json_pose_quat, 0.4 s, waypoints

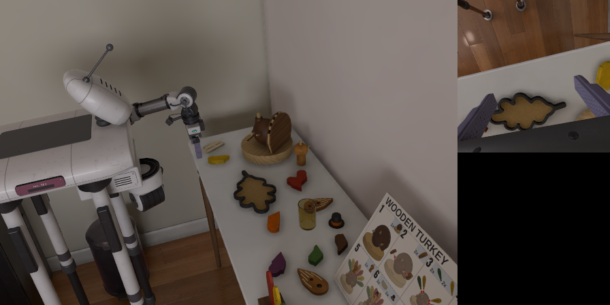R 459 213 227, 0 0 -100, 0 100 0, 110. Base. Camera 325 -1351 1144, 14 84 -52, 96 -24 -12
{"arm": {"position": [0.459, 0.213, 0.227], "rotation": [0.000, 0.000, 1.000, 0.000], "gripper": 0.110}, "base": [0.000, 0.000, 0.000]}

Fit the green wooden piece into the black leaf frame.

{"arm": {"position": [0.466, 0.201, 0.223], "rotation": [0.001, 0.020, 1.000, 0.000]}}
